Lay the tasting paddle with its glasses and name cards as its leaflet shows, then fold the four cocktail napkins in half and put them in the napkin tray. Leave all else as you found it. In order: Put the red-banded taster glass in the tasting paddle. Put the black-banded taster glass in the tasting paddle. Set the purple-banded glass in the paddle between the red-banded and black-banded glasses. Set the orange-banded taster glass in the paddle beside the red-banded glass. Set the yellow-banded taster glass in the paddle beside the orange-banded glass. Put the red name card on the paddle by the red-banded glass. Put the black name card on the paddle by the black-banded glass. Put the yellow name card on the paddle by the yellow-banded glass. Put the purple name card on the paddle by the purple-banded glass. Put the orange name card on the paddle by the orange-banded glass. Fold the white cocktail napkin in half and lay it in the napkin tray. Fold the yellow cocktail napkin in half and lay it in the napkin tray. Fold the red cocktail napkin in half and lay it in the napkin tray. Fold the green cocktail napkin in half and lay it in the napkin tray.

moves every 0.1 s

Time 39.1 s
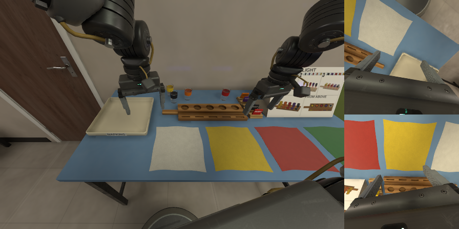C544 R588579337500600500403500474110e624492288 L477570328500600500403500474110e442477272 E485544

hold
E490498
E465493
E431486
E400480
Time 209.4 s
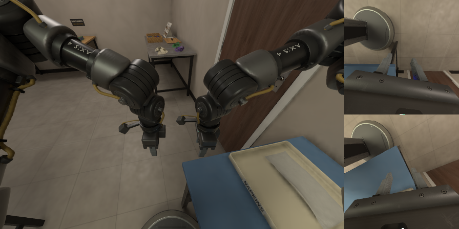C543 R529605310500600500501500600051e584507313 L484605311500600500500500600051e429505313 E500543

R500498497501500500500 B461500500
R500499497 B453500500
B446500500
B441500500
R500499499 B436500500
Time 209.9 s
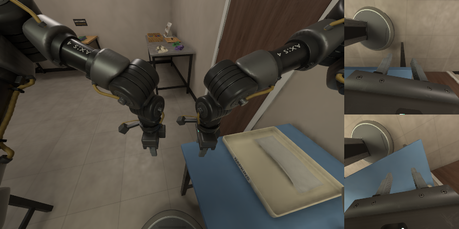C543 R529605311500600500501500600051e584507314 L484605311500600500500500600051e429505314 E500543

B433500500
B430500500
B429500500
B431500500
B432500500
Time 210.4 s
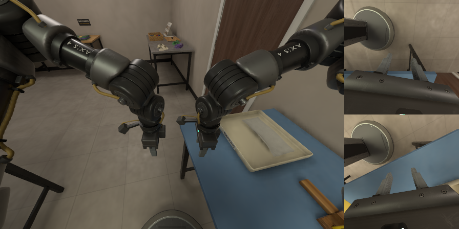C543 R529604311500600501501499600051e584507314 L484604311500600500500500600051e430506315 E500543

B437500501
B443500501
B448500500
B455500500
B463500500
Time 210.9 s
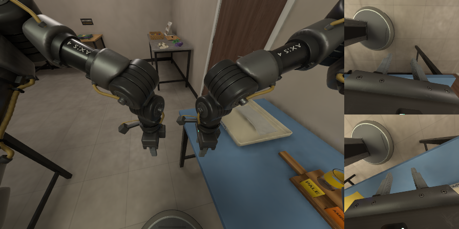C543 R529604311500600501501499600051e584507312 L484604311500600500500500600051e430506313 E500543

B472500500
B482500500
B492500500
B498500497
B501500491
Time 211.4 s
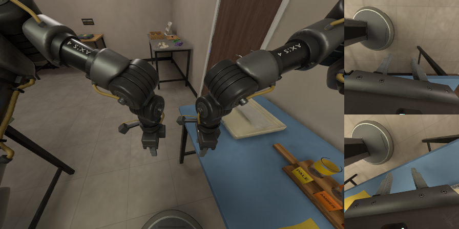C543 R529604311500600501501499600051e584507314 L484604311500600500500500600051e430505315 E500543

B501500482
B500500474
B500500467
Re499496498 L501500500 B500500460
B500500452
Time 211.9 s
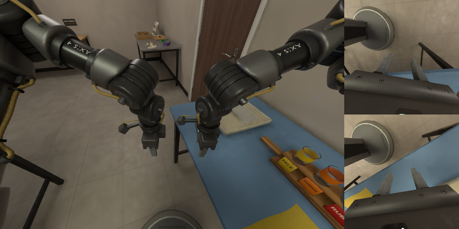C543 R529605311500600500501500600051e584507314 L484604311500600500500500600051e430506315 E500543

R501500500 L501500500500501500500 B500500446
B500500440
B500500436
L500500500 B500500430
B500500426
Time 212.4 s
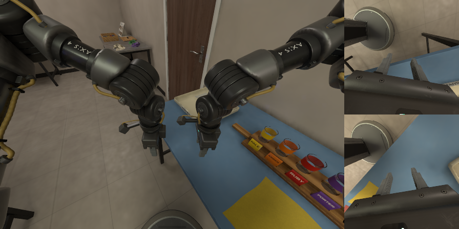C543 R529605311500600500501500600051e584506313 L484604311500600500501500600051e430506315 E500543

L500500500 B500500421
B500500419
R501500499 B500500417
B500500417
B500500415
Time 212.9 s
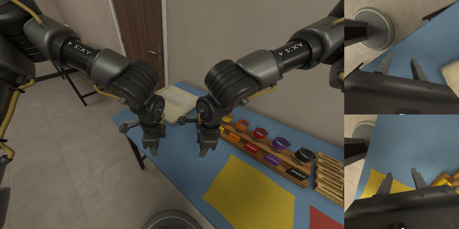C543 R529605311500600500501500600051e584506313 L484605311500600500501500600051e430506315 E500543

B500500414
B500500416
B500500418
B500500420
B500500422
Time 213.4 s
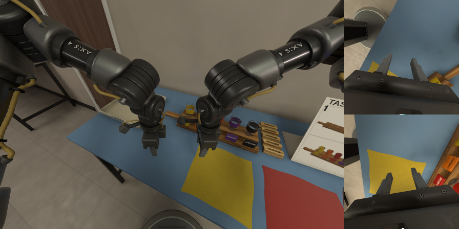C543 R529605311500600500501500600051e584506313 L484605311500600500501500600051e430506315 E500543

B500500427
B500500432
B500500436
B500500442
B500500447
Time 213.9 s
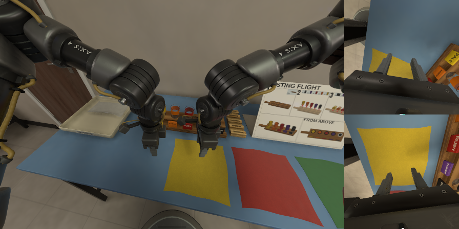C543 R529605311500600500501500600051e584506313 L484604311500600500501500600051e430506315 E500543

R499500500 B500500455
B500500463
B500500470
B500500477
L499500500 B500500484
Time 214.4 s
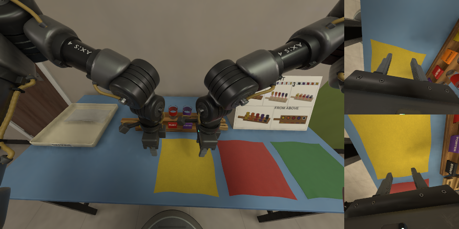C543 R529605311500600500501500600051e584506314 L484604311500600500501500600051e430506315 E500543

R499499500 L498500500
hold
hold
hold
L501500500500499500500
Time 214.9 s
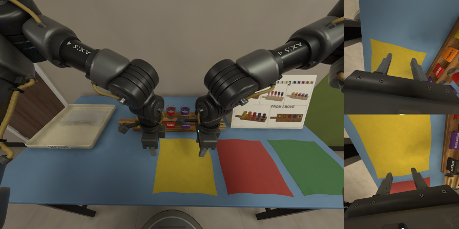C543 R529604311500600500501500600051e584506313 L484605311500600500501500600051e430506315 E500543

hold
hold
hold
R503507499 L503507499
R507514498 L507514498
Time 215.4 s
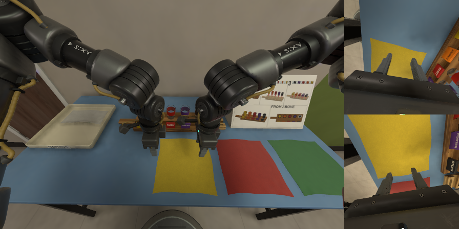C543 R529605311500600501501499600051e584507314 L485606311500600500500500600051e430506315 E500543

R512522497 L512522498
R514527497 L515527498
R515531496 L515530498500501500500
R513531497 L513531498
R509531497 L509532498
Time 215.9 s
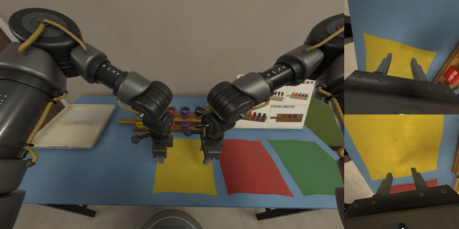C543 R535618309500600500501500600051e587518319 L490618310499600500501500600051e440517321 E500543

R505531498500501500500e499525510 L505531499e512523509
R502525499e497520508 L501524499e507517506
R500517500500500500500e498514505 L500517499e504512504
R500508500 L500508499
hold
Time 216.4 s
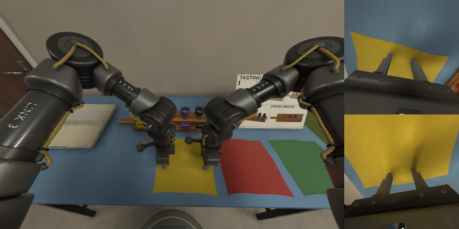C543 R537630309500600500501500600051e586527322 L492630310500600500501500600051e444526324 E500543

hold
hold
hold
R500502499 L500503501
R500504499 L500505501500500499500
R500505500 L500505500
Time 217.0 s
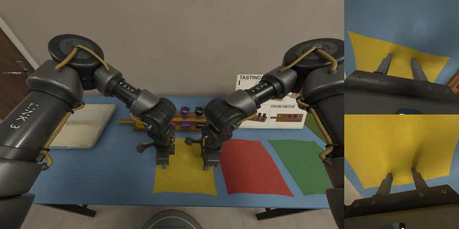C543 R537631308500600500501500600051e586528323 L492631310500600500501500600051e444527324 E500543

L500503500
R500503500500500500497 L500503500500500500497
R500503500500500501496
hold
R500502501
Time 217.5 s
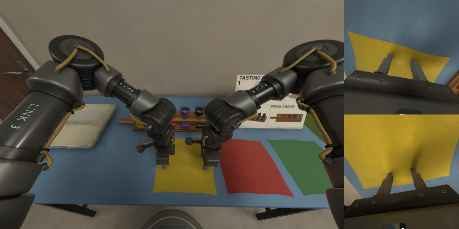C543 R537632309499600500501500600048e587529323 L492632310500600500501500600049e444527325 E500543

hold
R500502501500500500497 L500502500500500500496
hold
R500502500500500500494 L500502500500500500494
hold
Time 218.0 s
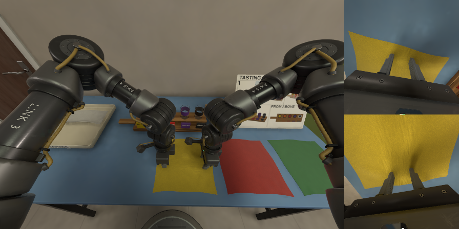C543 R537631309500600500501500600041e587529323 L492631310500600500501500600041e444527324 E500543

R500502500500500500495 L500503500500500500494
hold
R500502501500500500495 L500502501500500500495
hold
R500503501500501500494 L500502501500500500494
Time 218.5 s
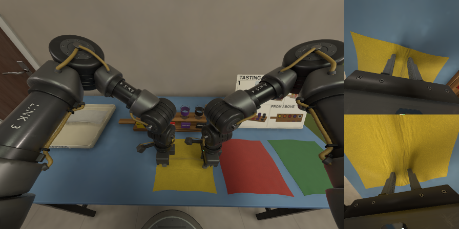C543 R537631309500600500501500600028e587529323 L492631310500600500501500600027e444527324 E500543

hold
R500502500500500500494 L500503500500500500495
hold
R500502501500500500495 L500503500500500500494
L500502500
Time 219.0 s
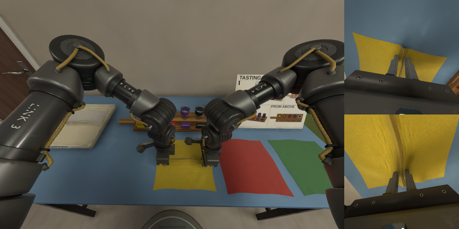C543 R537631309500600500501500600018e586529323 L493632310500600500501500600019e444527324 E500543

R500503500500500500495 L499502501500500500494
hold
R500502500500500500495 L500503501500500500496
hold
R500503501500500500497
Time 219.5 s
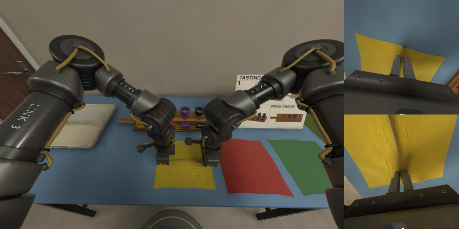C543 R537631309500600500501500600005e586529323 L493632310500600500501500600010e444527325 E500543

L500502500
R500502501500500500504
L500503500
hold
R500503500
R500503500500500500497 L500502500500500500497
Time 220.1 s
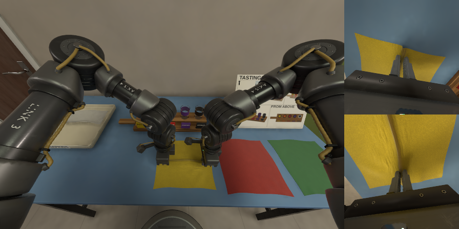C543 R537631309500600500501500600007e586529323 L492632310500600500501500600010e444527324 E500543

hold
R500502500
R500502500500500500505 L500503501500500499503
R500502500500500500495 L500503501500500499495
R500503500
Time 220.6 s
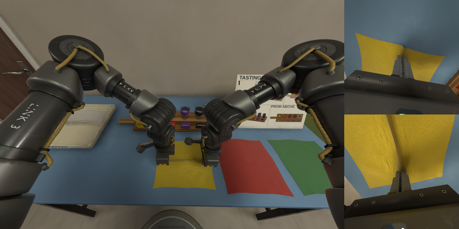C543 R537631309500600500502500600003e586529323 L492632310501600500501500600004e444527325 E500543

L500502501
hold
R500502501
L500503500
hold
hold
R500503500
hold
L500502500
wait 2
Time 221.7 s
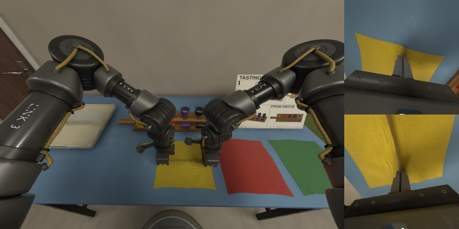C543 R537631309500600500502500600002e586529323 L492631310501600500501500600002e444527324 E500543

R500496501 L500496500
R500489501 L500488500
R500479500 L500479500
R500473499 L500473500499500501500
R501471499 L500471499
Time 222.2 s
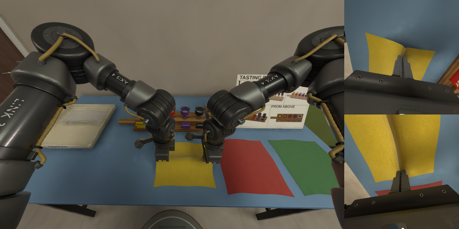C543 R537622308500600500501500600002e588522320 L493622310500600500501500600002e442521322 E500543

R501471500 L500471500
R500471501499499500500 L500472500
R500471501e507474486 L500471500e495475489
R500471500 L500471500
R500472499 L500471500
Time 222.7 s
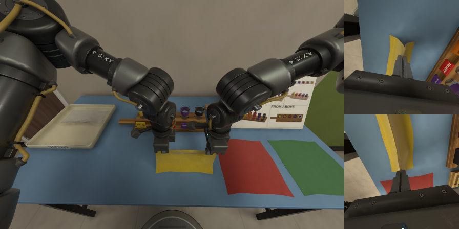C543 R537607309500600500501500600002e591510314 L493607310500600499501501600002e438509317 E500543

R499473500 L499472500
R496474501 L497474501
R491478501500501500500 L492479502500501501500
R486484500500502500500 L486484502500502500500
R479490500500502500500 L479490503500502500500
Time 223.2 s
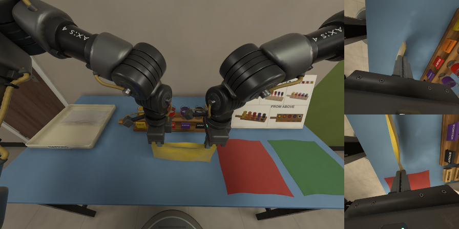C543 R533596309500600500502500600002e591502309 L488596311500600500503500600002e432502312 E500543

R473494501500502500500 L474494504500502500500
R471496502500502500500e472494503 L471496505500503500500e473495493
R471496501500503500500 L471496505500503500500
R471496500500503501500 L471496504500502501500
R471496500500503501500 L472497504500502501500
